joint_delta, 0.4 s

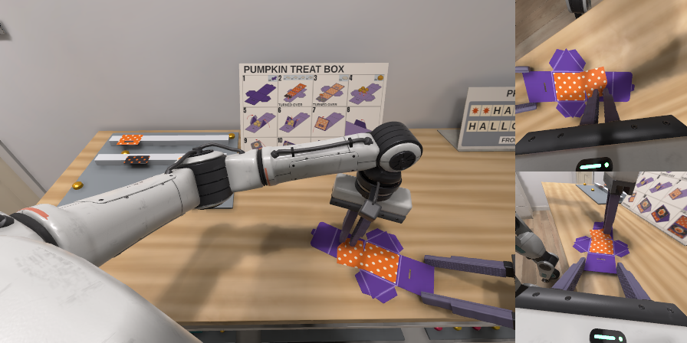R joints 28 30 -15 78 -89 90 -78, 492 -148 18, 0 85 -53, 100 0 0, 75. L joints 65 7 -65 75 60 -102 70, 499 18 18, 0 0 -100, -19 98 0, 11. Torso joints 354. Base. Head 31 43. Camera 141 43 499, 63 38 -68, 52 -86 0

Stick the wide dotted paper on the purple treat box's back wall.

R501500500499500501500495 L497500508494493502535500 B500500500 E500500
